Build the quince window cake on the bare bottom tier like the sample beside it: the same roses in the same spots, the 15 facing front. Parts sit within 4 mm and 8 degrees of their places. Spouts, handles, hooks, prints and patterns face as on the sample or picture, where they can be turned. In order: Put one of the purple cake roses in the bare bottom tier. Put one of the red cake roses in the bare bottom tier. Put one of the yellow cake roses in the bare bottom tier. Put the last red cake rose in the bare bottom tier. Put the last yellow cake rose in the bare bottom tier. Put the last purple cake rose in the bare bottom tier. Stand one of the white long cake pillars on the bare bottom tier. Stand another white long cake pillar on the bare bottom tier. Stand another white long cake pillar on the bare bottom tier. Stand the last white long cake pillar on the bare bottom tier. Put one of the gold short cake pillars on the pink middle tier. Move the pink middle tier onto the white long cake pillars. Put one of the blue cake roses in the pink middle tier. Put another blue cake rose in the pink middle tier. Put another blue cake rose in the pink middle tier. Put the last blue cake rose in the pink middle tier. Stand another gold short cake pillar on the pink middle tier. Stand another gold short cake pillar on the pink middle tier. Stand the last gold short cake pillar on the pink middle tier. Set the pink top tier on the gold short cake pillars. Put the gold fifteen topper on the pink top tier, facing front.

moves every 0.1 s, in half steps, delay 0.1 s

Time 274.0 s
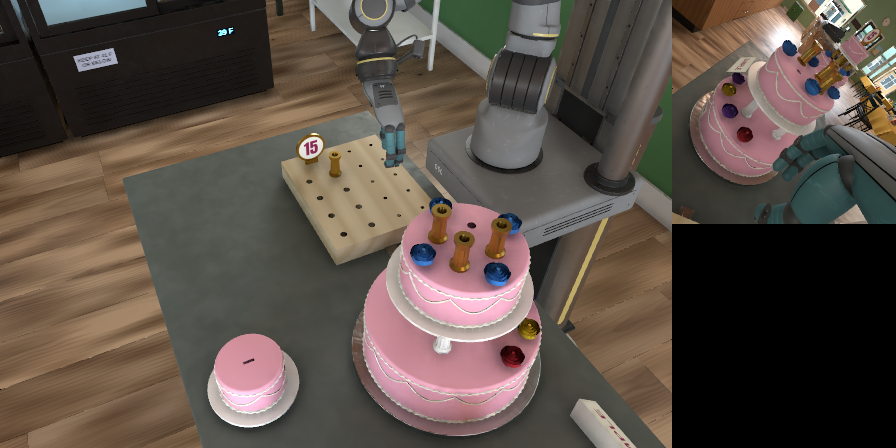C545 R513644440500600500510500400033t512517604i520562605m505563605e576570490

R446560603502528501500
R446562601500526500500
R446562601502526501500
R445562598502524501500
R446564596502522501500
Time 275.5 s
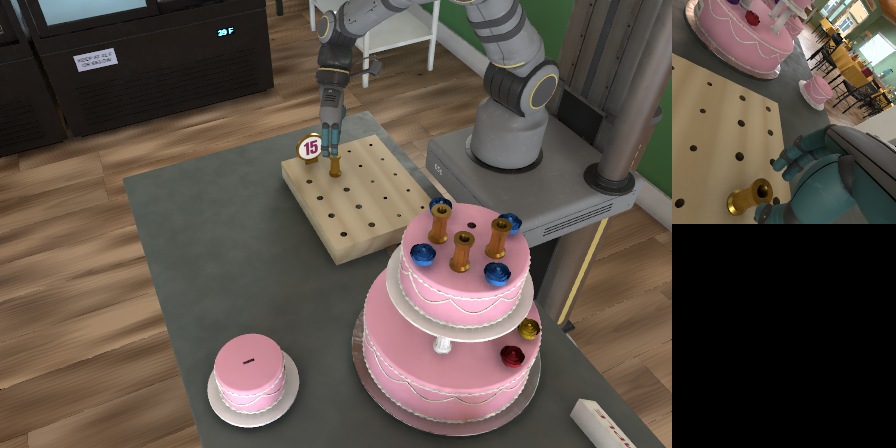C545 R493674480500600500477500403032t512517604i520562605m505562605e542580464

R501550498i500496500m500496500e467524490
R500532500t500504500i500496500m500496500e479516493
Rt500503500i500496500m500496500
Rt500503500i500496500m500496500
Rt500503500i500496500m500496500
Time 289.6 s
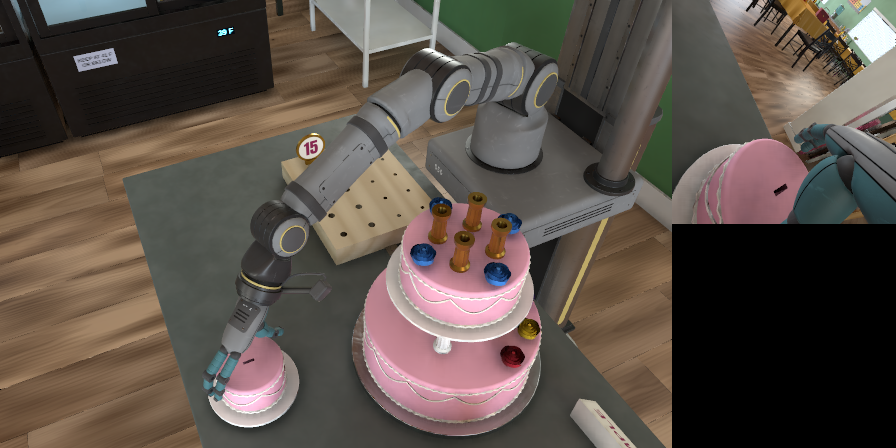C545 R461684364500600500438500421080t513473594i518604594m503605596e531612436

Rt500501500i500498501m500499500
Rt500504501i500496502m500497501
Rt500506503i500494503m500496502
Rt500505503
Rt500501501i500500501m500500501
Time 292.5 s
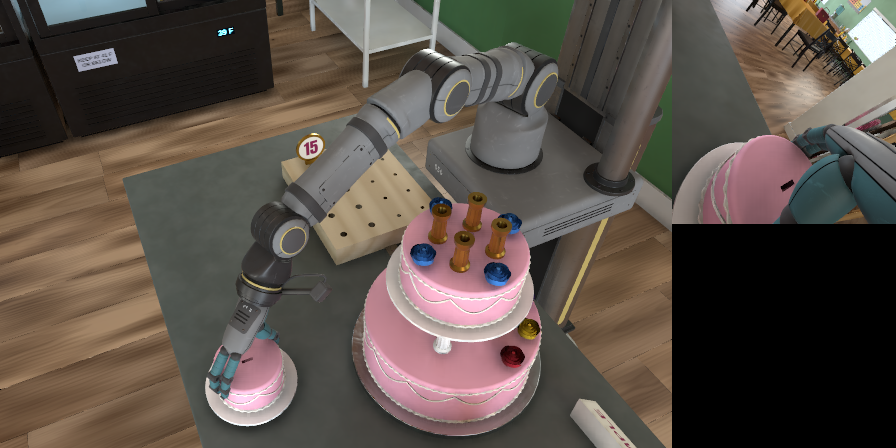C545 R461681364500600500438500421080t513484600i518595600m503593604e531610437

R515436511500486500500
R524420519500478500500
R533408525500472500500
R540398529500466500500
R543396530501462498500
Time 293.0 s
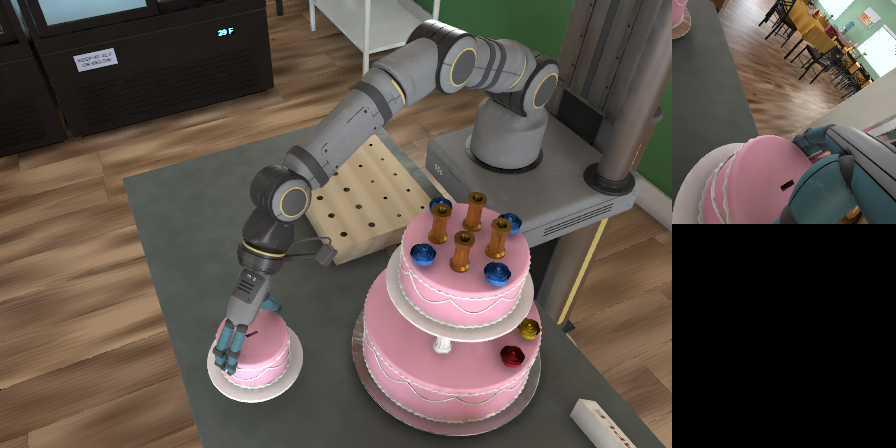C545 R466665367500600500450499413080t513484600i518595600m503593604e534598444

R546400529501460498500
R547404527501460498500
R547408527500460500500t499504501m501493501
R550410526500460500500
R550414525501460498500
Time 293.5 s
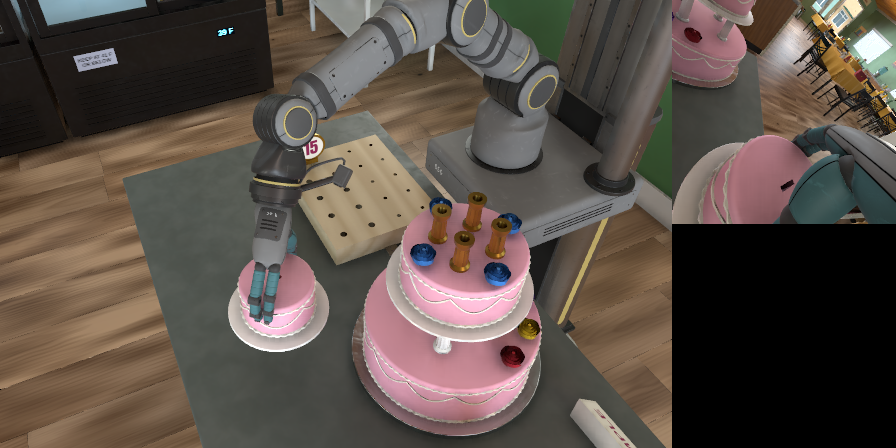C545 R477643373499600500479500402080t513485600i518595600m503593604e537588453

R551416523501460498500
R552420521501460498500
R555422520501460498500
R555424520501460498500
R557426519501462498500
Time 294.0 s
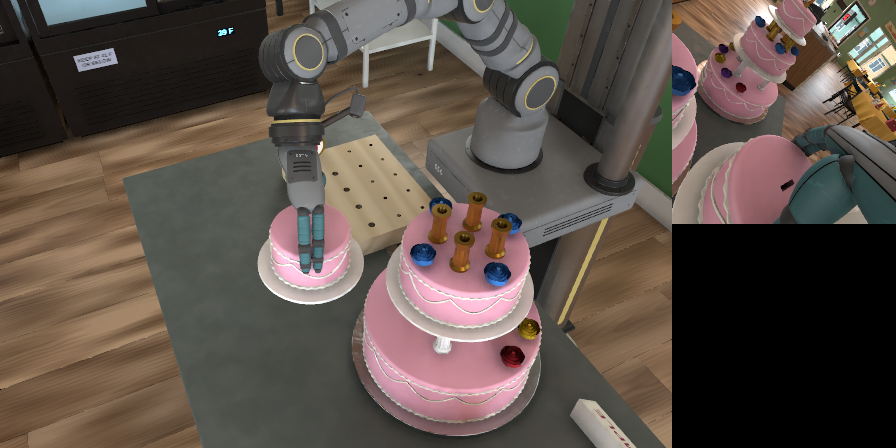C545 R489624378499600500511500401080t513485601i518595600m504593604e541583457

R562426519498462499500
R565428516498460499500
R570430514501460498500
R575434514501460498500
R583440511501460498500
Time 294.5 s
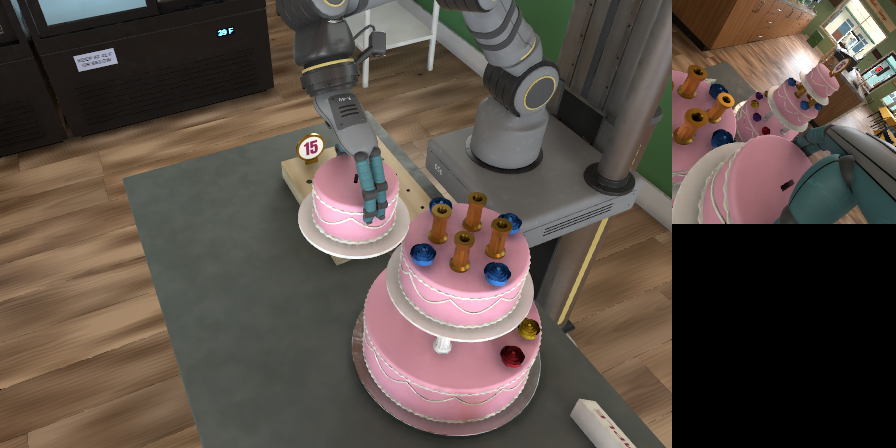C545 R504608381500600500541500409080t513485601i518595600m504593604e544581458

R590444509500460500500
R600456503500462500500
R606470499501462498500
R601496494501466498500
R587518491501470498500
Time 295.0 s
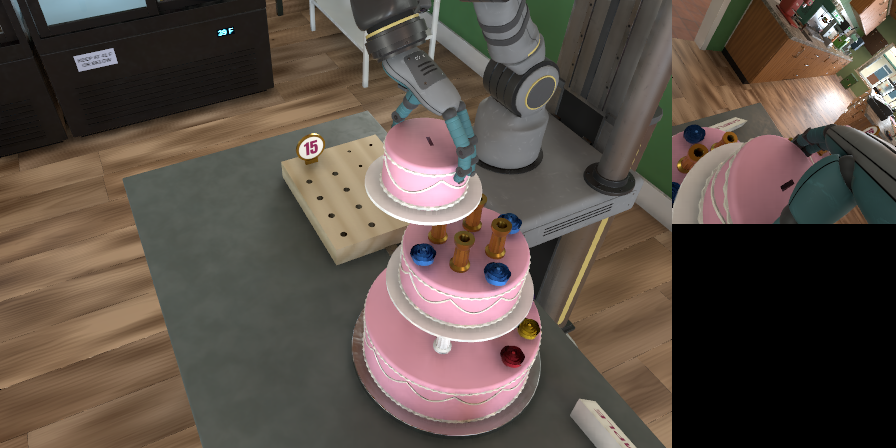C545 R526598382500600500567500425080t513485601i518595600m504593604e551577459

R563536491500476500500
R537542495500484500500
R516530498500490500500
hold
R499502502
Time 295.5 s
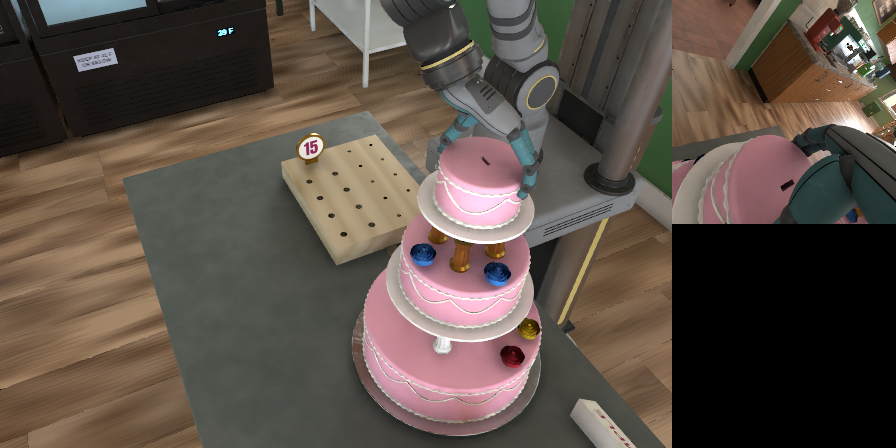C545 R538605380499600500577501436080t513485601i518595600m504593604e554575460

hold
hold
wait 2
R495504502502498495500
R493510501504498491500
R493514501
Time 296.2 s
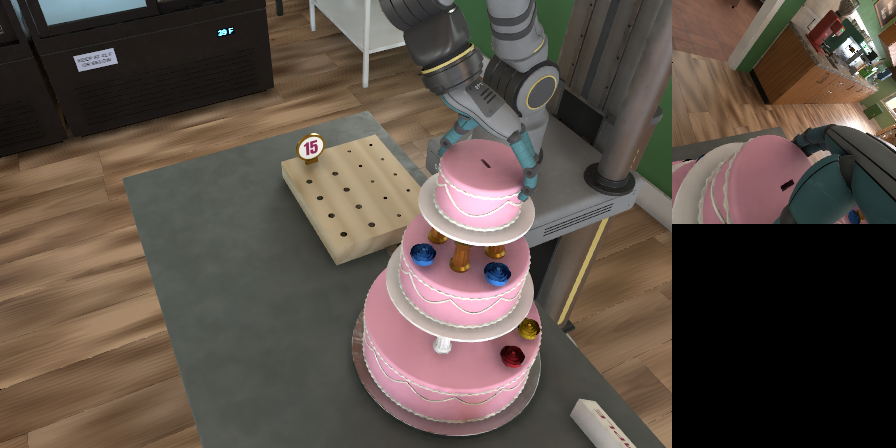C545 R537606380501600501578500437080t513485601i518595600m504593604e553576459

R497514503502498496500
R499512502
R499514502
R499518502t499504501i498497501
R499518502
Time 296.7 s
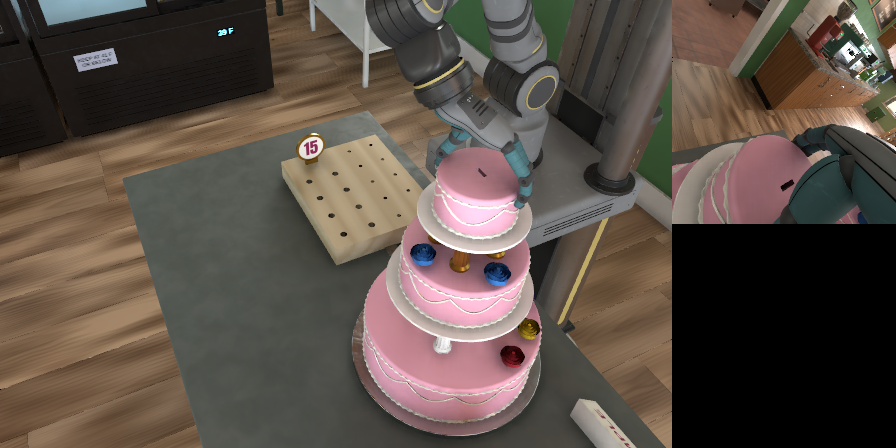C545 R537610380504600502578499438080t513485601i518595600m504593604e552576459

R499512502
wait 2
Rt499503501i500497501m500495501
Rt500501500i500499500m500498500
Rt500499500i500501500m500501500
Rt500499499i500502499m500501499
Rt498498499i500502499m500502499
Rt501497498i500502498m500502498
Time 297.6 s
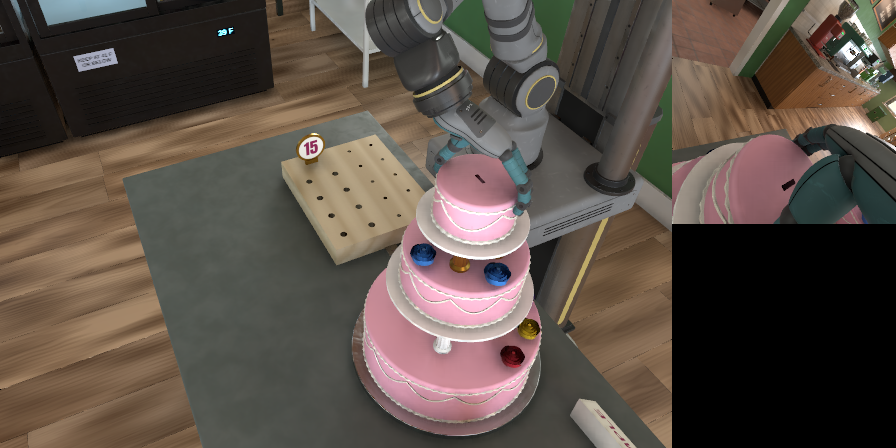C545 R537612380504600502578499438080t513483600i517598599m503595603e552576459

Rt502494497i500506496m500507495
Rt501493496m500507495
Rt497496497i500503498
Rt498498498i500500501
R499496502t499498499i500501500m500502499
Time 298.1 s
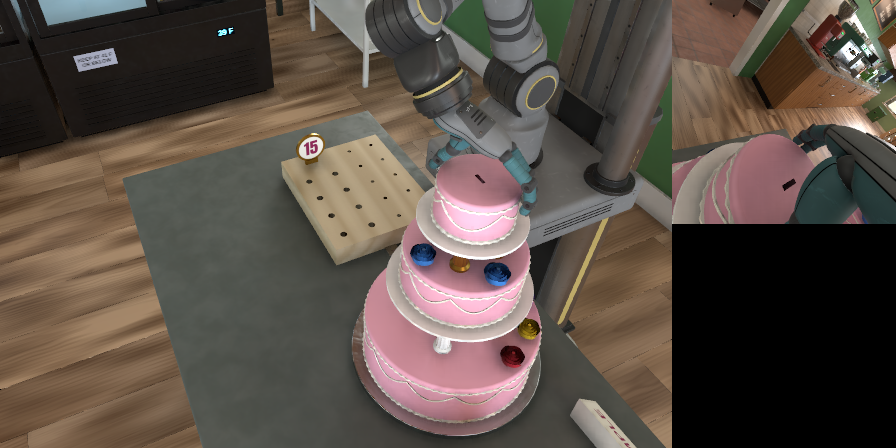C545 R537612380504600502578499438080t512477596i517603595m503602597e552576459

R499480502497500503500
R499460502495500507500
R499450502
R499452502
R499468502
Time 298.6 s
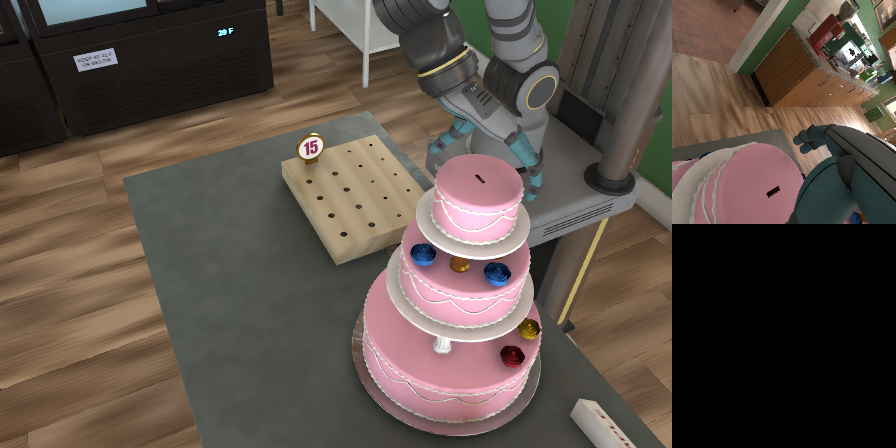C545 R537604380501600500578500438080t512475595i517604595m503604597e553576459

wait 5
R497500501
hold
R497500501
hold
hold
Ri501499501
Rt500503502i501496503m501498501
Rt501508505i502491506m502494504
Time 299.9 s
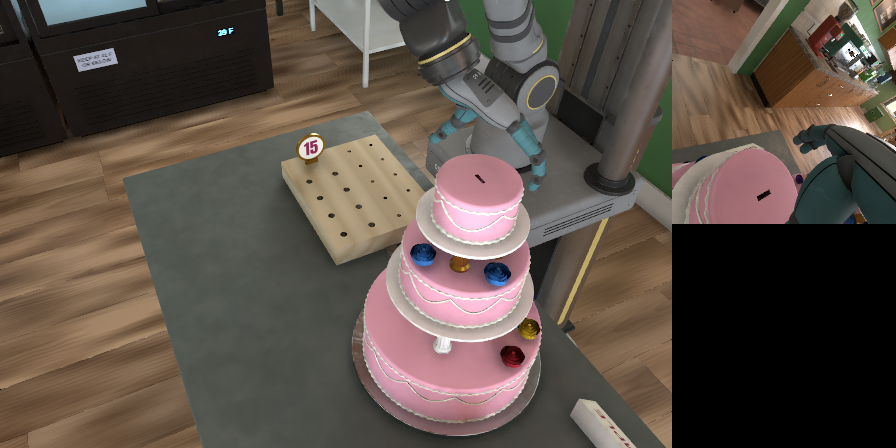C545 R537602380501600500578500438080t512475595i518603596m503604597e553576459

Rt501512507i502489507m502489507
Rt502512506i502489506m501488507
Rt502508504m501491505
Rt501504502
Rt499502501
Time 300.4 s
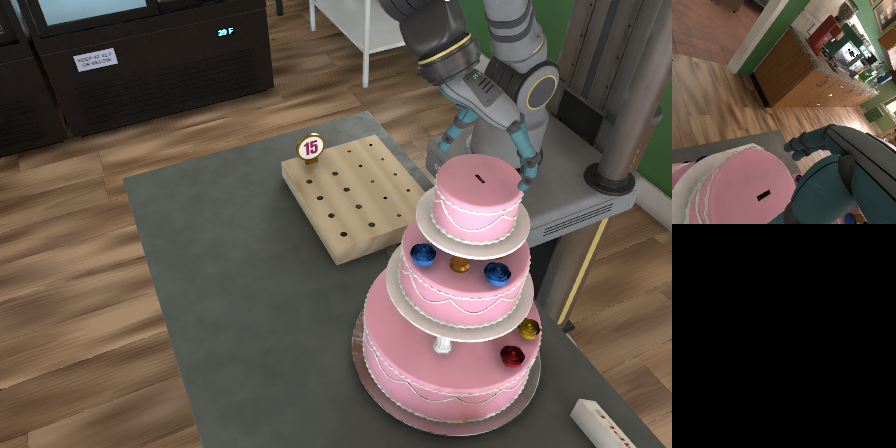C545 R537602380501600500578500438080t515488603i520590604m505590605e553576459

Rt498501500
R491496516499502502500t498506501i500491501m500494500
R478492539499504502500t499511501i500486501m500489500
R463490569499506502500t500515501i500486501m500488500
R452492594500508500500t500513500i500488500m500488500
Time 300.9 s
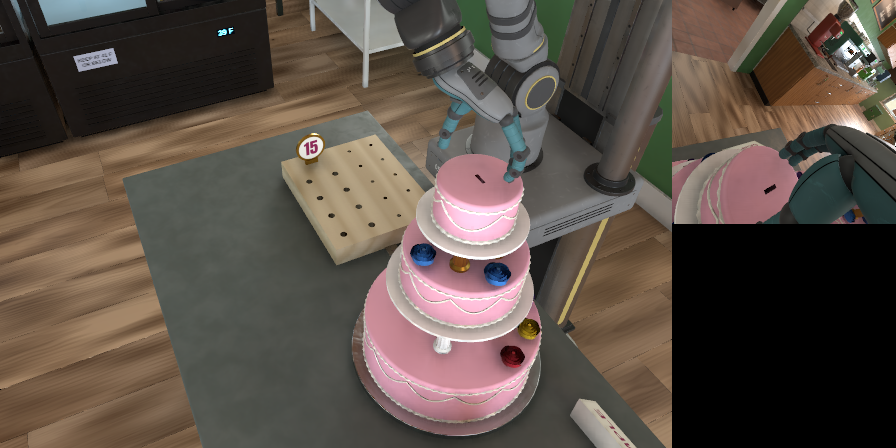C545 R534601386500600500577500436066t513500605i520576605m505580605e555574462

R444500611500510500500t500512500i500488500m500488500
R440508616500510500500t500513500i500489500m500488500
R440516616500510500500t500513500i500488500m500488500
R441524614500512500500t500511500i500495500m500489500
R441532614503514499500t500503500i500495500m500495500
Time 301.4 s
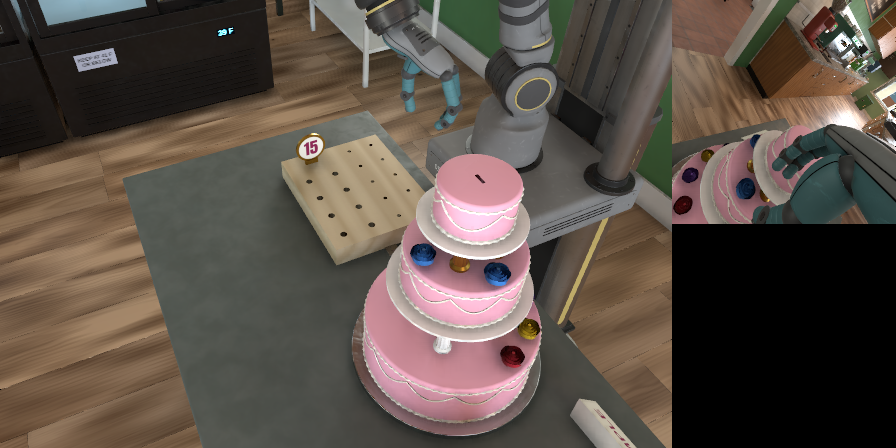C545 R521604411499600499571500430030t513518605i520560606m505562605e563570472

R443540613503514499500t500503500m500496500
R442546610502514501500i500497499m500498499
R444550606500514500500t500507499i499496499m500496499
R445556605500514500500t500501500i500499500m500499500
R446560603502514501500i500501500
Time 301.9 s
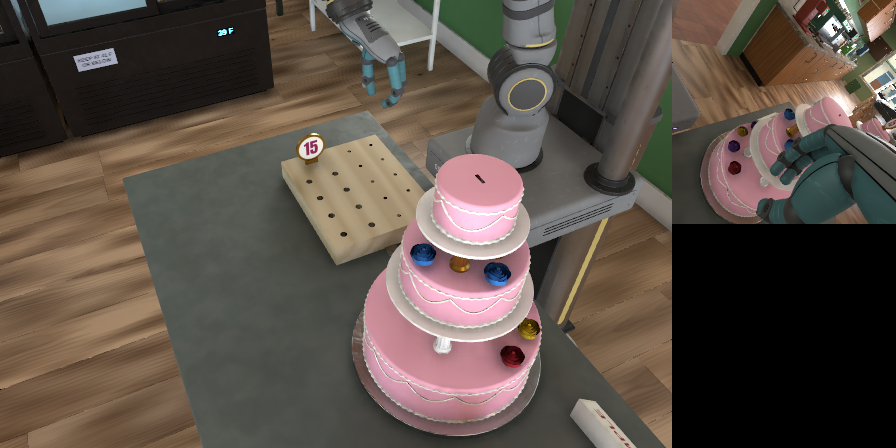C545 R508614437500600499563499422020t513523604i520556605m505557605e565570476

R447564599502514501500
R448568597502514501500i500501500
R451574596501514498500
R452576594502514501500
R453580591502514501500
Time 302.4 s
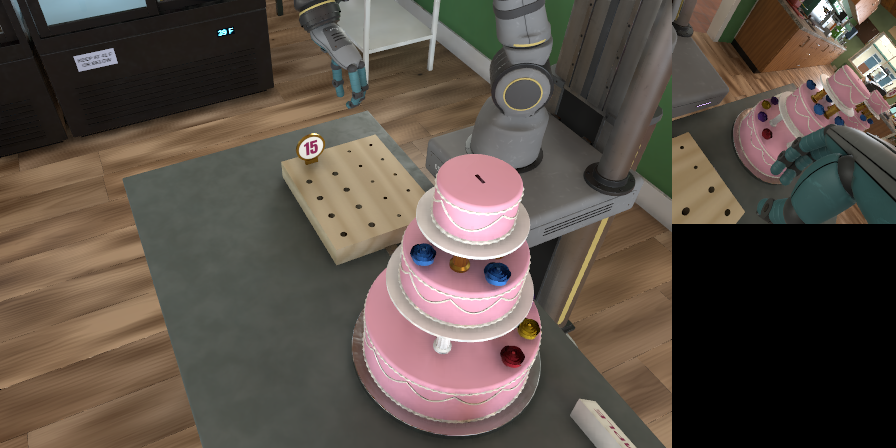C545 R497631459500600499554499416023t513521605i520557605m505557605e557572480

R452582588502512501500
R454586584500512500500
R456590583500512500500
R459592578502512501500
R460594574502510501500
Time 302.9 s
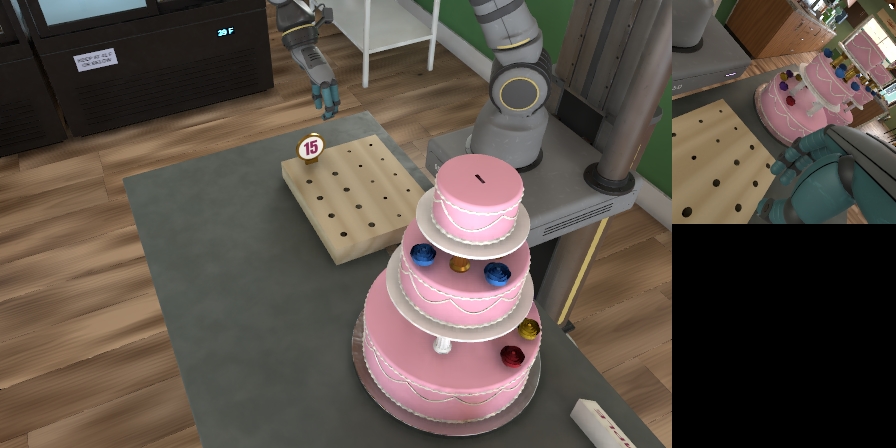C545 R487651479500600499545499411023t513521605i520557605m505557605e544578487

R468586562502508501500e448540523
R476574549499506502500e457534518
R484552530
R492526514502504501500
R497508503502502501500
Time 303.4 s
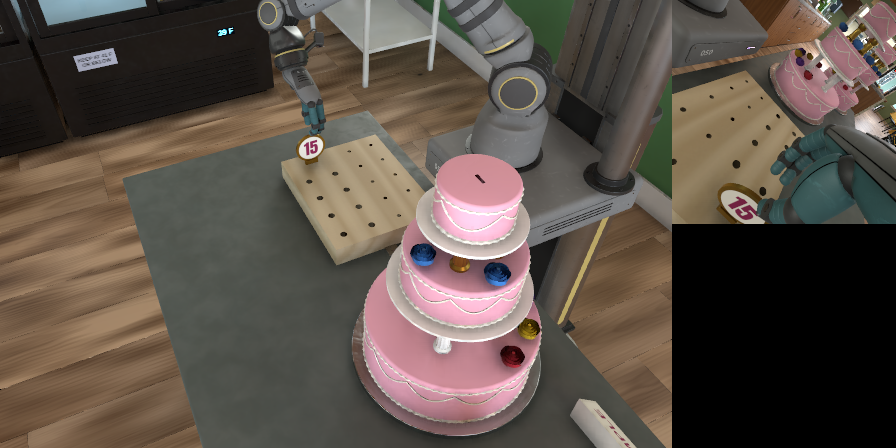C545 R482666489500600499541499409023t513521605i520557605m505557605e535585491

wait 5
R501500498
hold
hold
hold
R500522500
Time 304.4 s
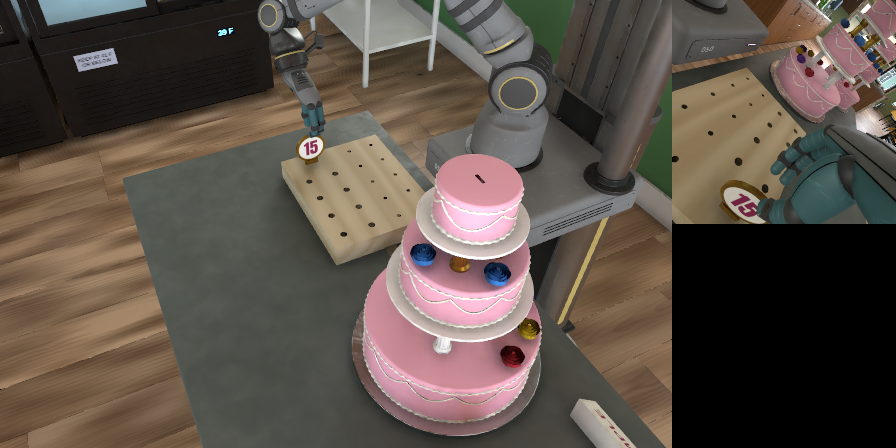C545 R482666489499600500540500409023t513521605i520557605m505557605e535585491

R500544500501500498500
R500562500
R500564500
R500562500
R500552500
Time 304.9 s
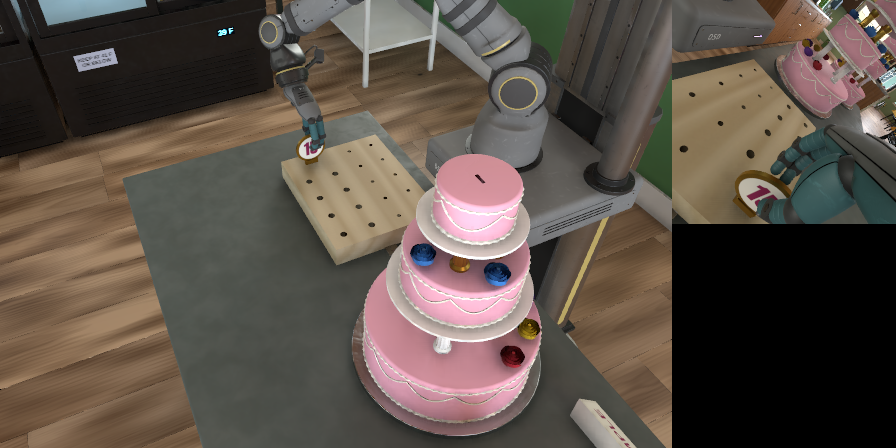C545 R482677489500600500540500409023t513521605i520557605m505557605e531589492

R500534500
hold
hold
Rt500503500i500498500m500497500
R498500499t500505500i500496500m500495500
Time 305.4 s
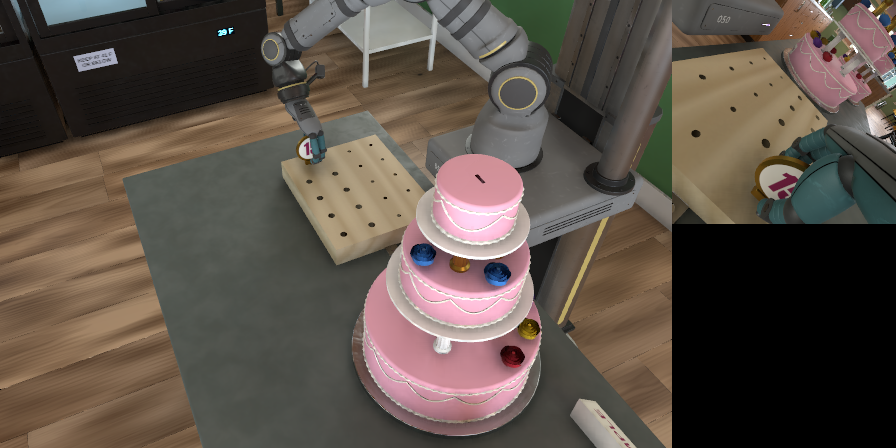C545 R482683489500600500540500409022t513522605i520557605m505557605e529591493

Rt500505500i500496500m500495500
Rt500505500i500496500m500495500
Rt500505500i500496500m500495500
Rt500505500i500496500m500495500
Rt500505500i500496500m500495500
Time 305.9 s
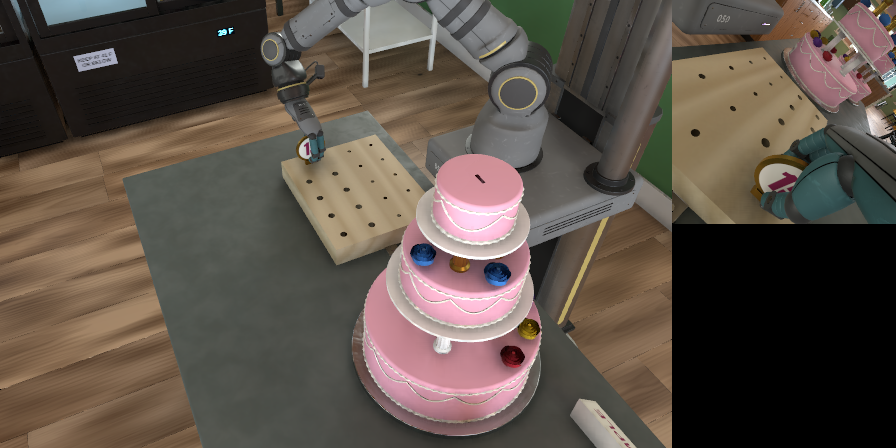C545 R482683489500600500540500409008t513529605i520551605m505549605e529591493

Rt500505500i500495500m500495500
Rt500505500i500495500m500495500
Rt500500499i500495500m500499500
Rt500500499i500495500
Rt500508498i499499499m499496498
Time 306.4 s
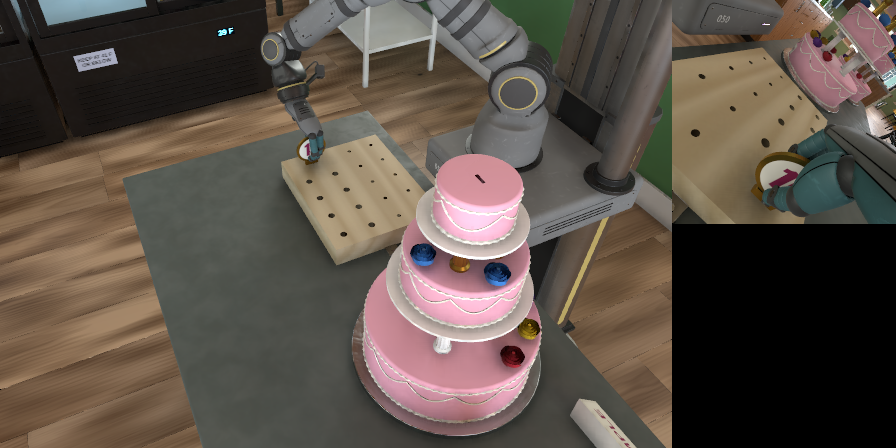C545 R482683489500600500540500409002t513531605i521545606m506546606e529591493

Rt501514496i499498498m499494497
Rt502518494i498496497m499492496
R500498500t502516494
R500488500t502515494
R500476500i499494498
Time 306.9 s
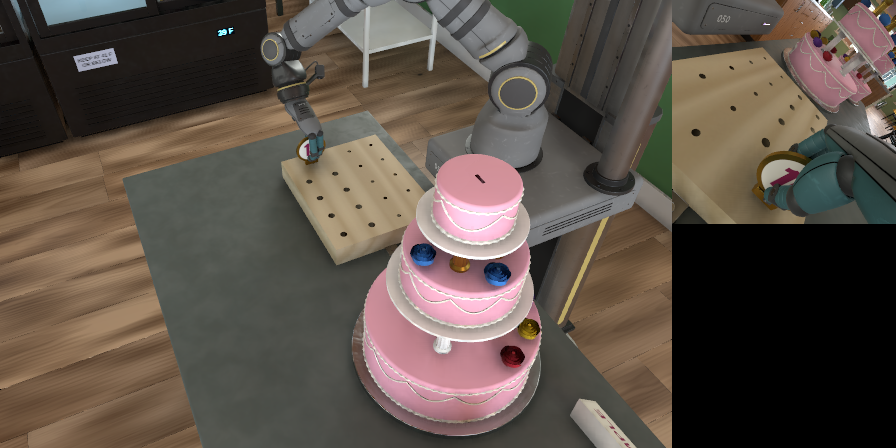C545 R482682489500600500540500409000t513533605i520545605m505545606e530591493

R500460500
R502448496
R506432485500508500500
R514418469500516500500t501513495
R525410448500524500500
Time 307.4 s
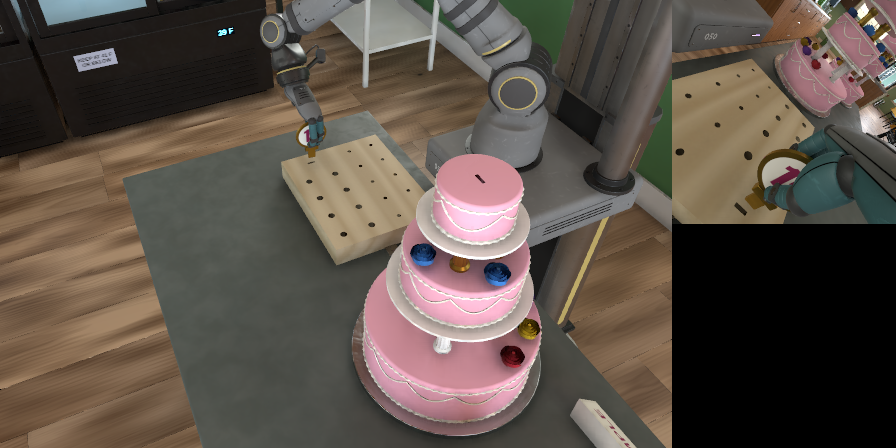C545 R483670487500600500536500407000t513534604i520546605m505545606e536584490

R534408432500528500500
R539410421498532499500
R542414416498536499500
R543418412499538497500
R543420412501538498500
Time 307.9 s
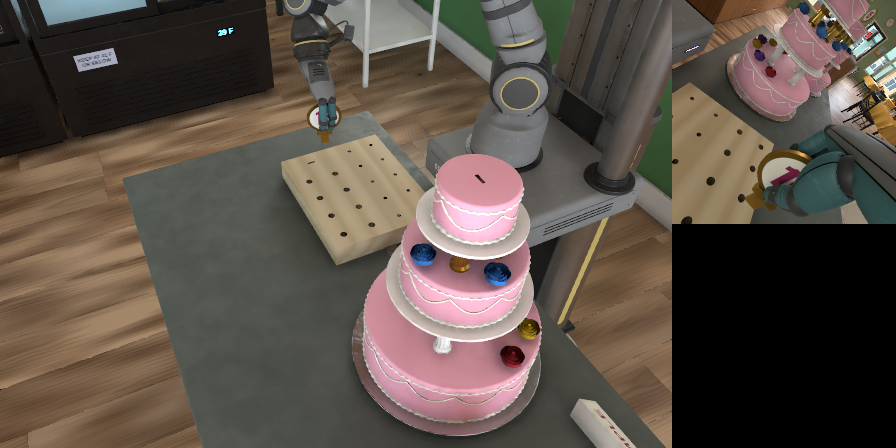C545 R492649469500600500511500401000t513534604i520546605m505545606e556572482

R544422410500540500500
R544422410498540499500
R545424408498542499500
R544426410498542499500
R545428408498544499500
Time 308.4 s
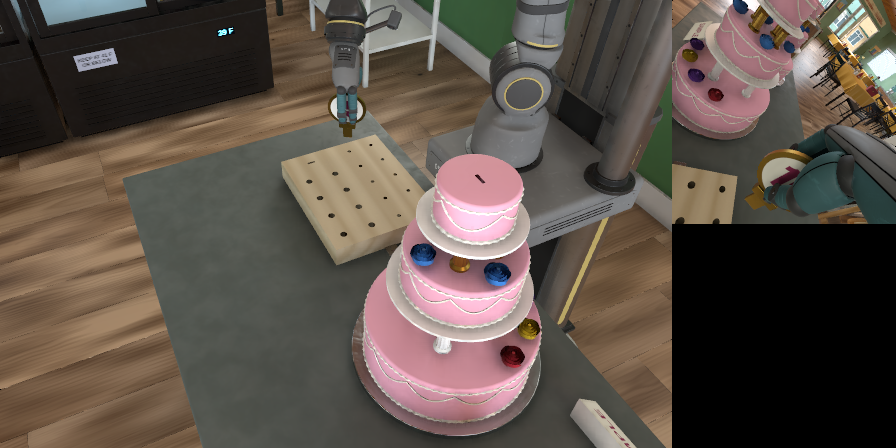C545 R502632448500600501479500402000t513534604i520546605m505545606e581568476

R545428408498544499500
R545430408498544499500
R545430408500544500500
R546432407498544499500
R547432405498544499500t500513495i498493497e550522472
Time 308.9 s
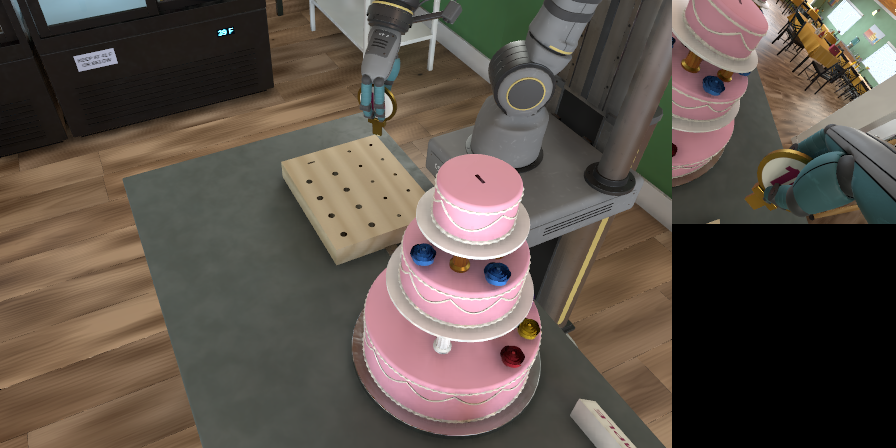C545 R513615427499600501447500416000t513534604i520546605m505545606e599572472

R547434403499542497500e536518474
R547434403501542498500e515510485
R546434402498540499500e501502487
R546436402498538499500e489498484
R548440401498538499500e479496473
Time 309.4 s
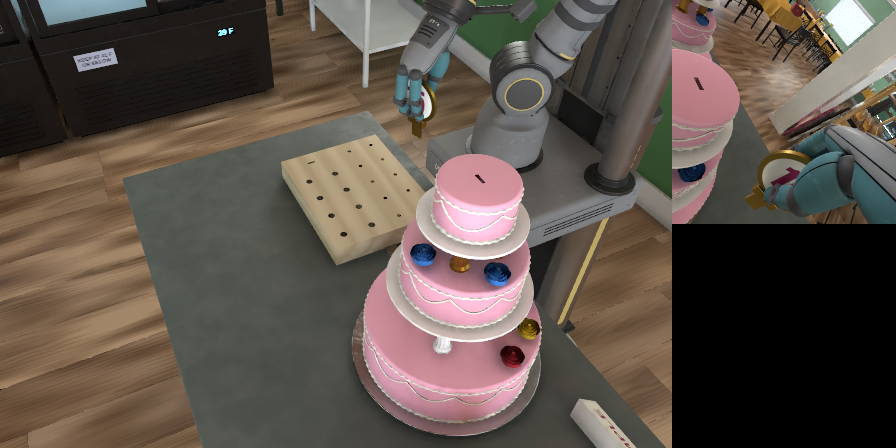C545 R524600404500600501422501437000t512534604i519546605m505545606e602574468

R549444399498536499500
R548452401497532501500
R544464406497528501500
R534490428498522499500
R523512449498514499500
